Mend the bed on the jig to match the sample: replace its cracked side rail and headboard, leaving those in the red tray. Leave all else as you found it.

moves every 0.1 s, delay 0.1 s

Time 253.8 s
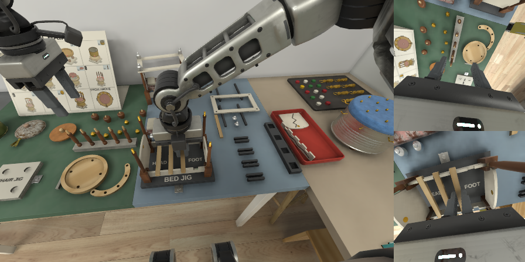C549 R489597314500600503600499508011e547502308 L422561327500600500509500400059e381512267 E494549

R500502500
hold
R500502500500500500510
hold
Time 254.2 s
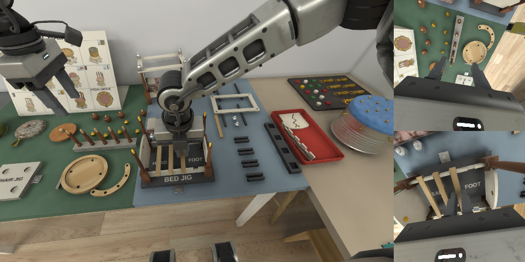C549 R489597314500600503600500508011e549502308 L422561327500600500509500400059e381512267 E494549

R500501500501500500500
hold
R500498500
R500493500
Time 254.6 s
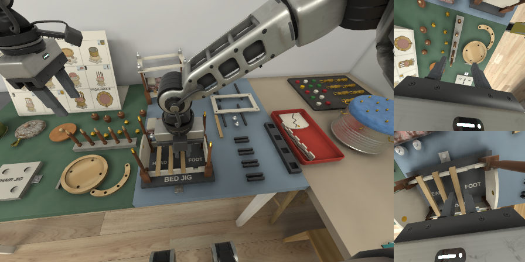C549 R489597313499600503600500508021e549502308 L422561327500600500509500400059e381512267 E494549

R500486501499500500500
R501479505498500499500
R502475512497500499500
R505482526
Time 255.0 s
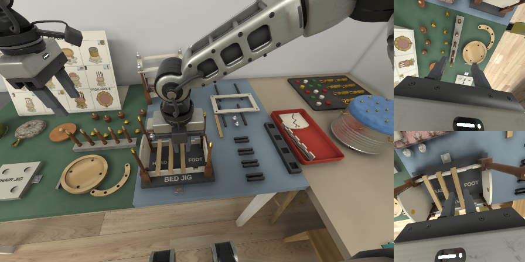C549 R489590315500600501600500508021e551500308 L422561327500600500509500400059e381512267 E494549

R507493540
R509499549
R510500552
R513501552
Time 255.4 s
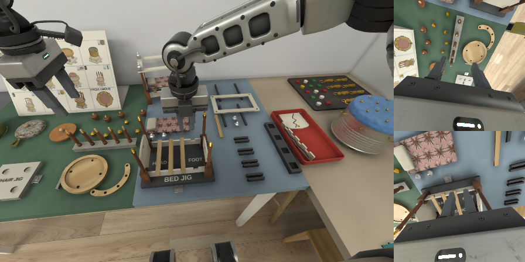C549 R492587333500600500600500508021e554503309 L422561327500600500509500400059e381512267 E494549

R517503547
R528506534
R539509521e524503499
R545511512
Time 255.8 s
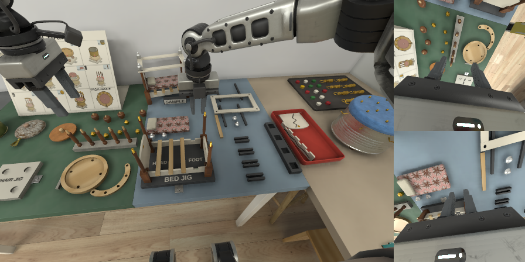C549 R503589350500600500600500508021e557510311 L422561327500600500509500400059e381512267 E494549

R543510507
R532508504
R520506503
R509507501500499500500
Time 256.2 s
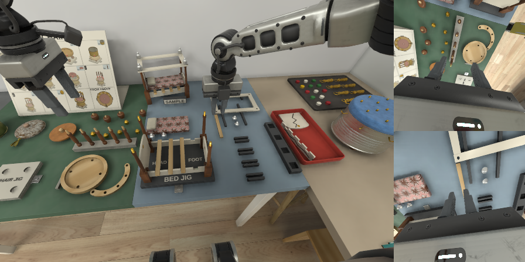C549 R519592353500600500600500509021e569510309 L422561327500600500509500400059e381512267 E494549

R503510500
R500518500
R499524501
R499521500
